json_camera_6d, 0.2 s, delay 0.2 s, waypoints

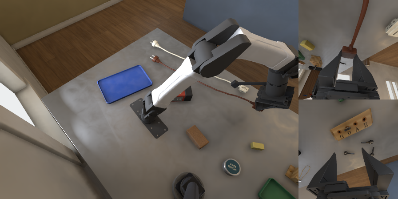R 621 245 450, -2 49 87, -51 -76 41, 75. L 457 24 665, 35 70 62, 60 -68 43, 35. Camera 631, 0 -53 -85
{"right": {"position": [0.621, 0.245, 0.450], "rotation": [-0.859, 0.436, -0.268, -0.511, -0.757, 0.407], "gripper": 0.075}, "left": {"position": [0.457, 0.024, 0.665], "rotation": [-0.723, -0.223, 0.654, 0.596, -0.680, 0.426], "gripper": 0.035}}

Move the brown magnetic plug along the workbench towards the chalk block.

{"right": {"position": [0.621, 0.245, 0.450], "rotation": [-0.859, 0.437, -0.268, -0.511, -0.757, 0.407], "gripper": 0.075}, "left": {"position": [0.501, 0.088, 0.643], "rotation": [-0.698, -0.242, 0.674, 0.627, -0.662, 0.411], "gripper": 0.025}}
